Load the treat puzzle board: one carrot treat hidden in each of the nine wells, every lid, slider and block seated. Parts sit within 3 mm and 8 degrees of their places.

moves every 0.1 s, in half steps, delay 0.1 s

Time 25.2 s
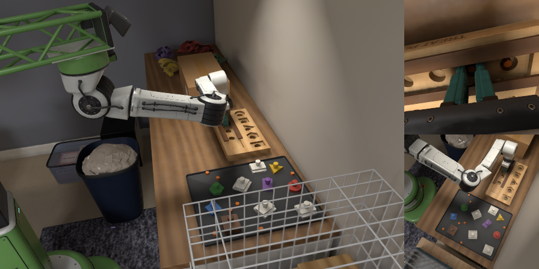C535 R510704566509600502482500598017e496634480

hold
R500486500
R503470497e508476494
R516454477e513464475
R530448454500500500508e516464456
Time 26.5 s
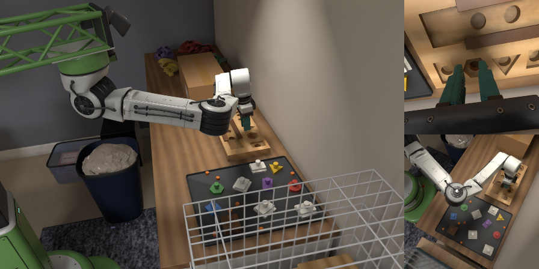C535 R535690530509600502480500598025e498624449

R560502412
R560506412e490492453
R560506412500498500500e488490454
R560508412e489492460
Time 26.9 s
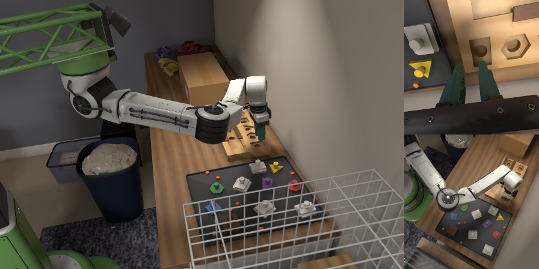C535 R548690511508600502479500598025e496623438

R558510413e488496464
R558512413e489496470
R558514413498498499500e492498478
R557518415e494500485
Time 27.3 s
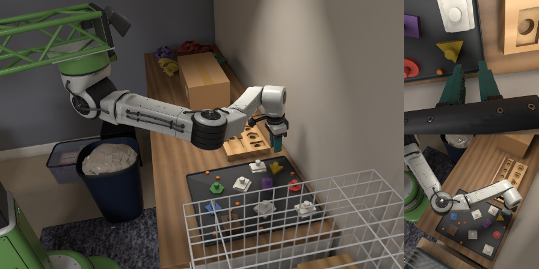C535 R560692493508600502478500597025e494623433

R551520423e495504491
R542522436500500500500e497506497
R527526460e499506502
R515526479
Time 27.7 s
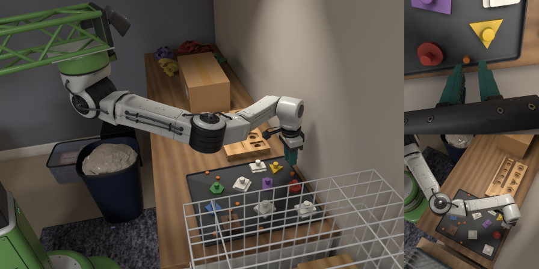C535 R569696480508600502477500597025e493624432

R506516492
R501506498
hold
hold
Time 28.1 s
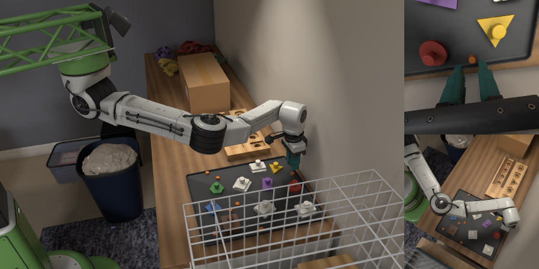C535 R570699478508600502477500597025e493625432

hold
R500516500
R499532502500498500500
R499544502
R500542500
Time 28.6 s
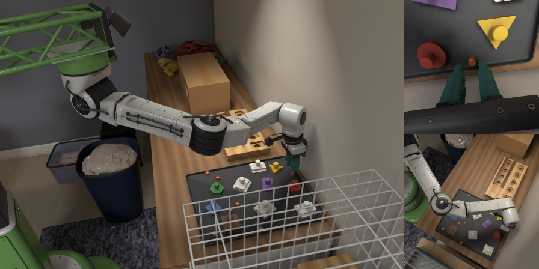C535 R570703479508600502476500597025e493629434

R500530500
R499516502
R500506500
hold
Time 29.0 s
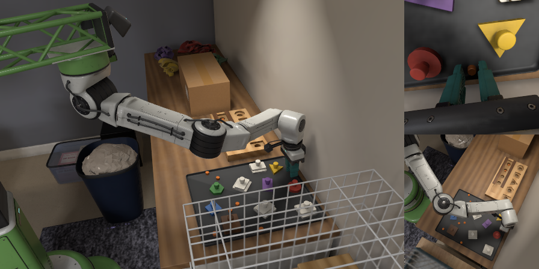C535 R570708479508600502476500597025e493631435

hold
R500502500500500500487
hold
hold
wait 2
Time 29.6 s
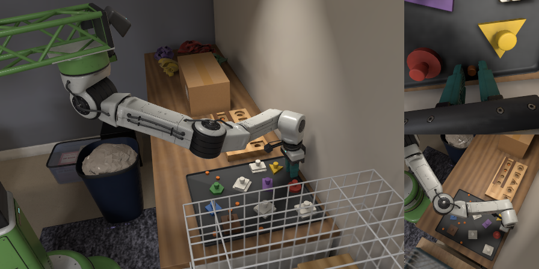C535 R570708479508600502476500597018e493631435

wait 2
R500504500
R500506500500500500497
R500508500
hold
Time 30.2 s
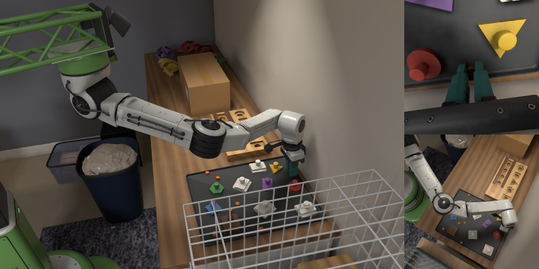C535 R570708479508600502476500597014e493631435

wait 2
R498490499
R496470502e502476488
R490440512e504458483
R481422526500502500500e502450478
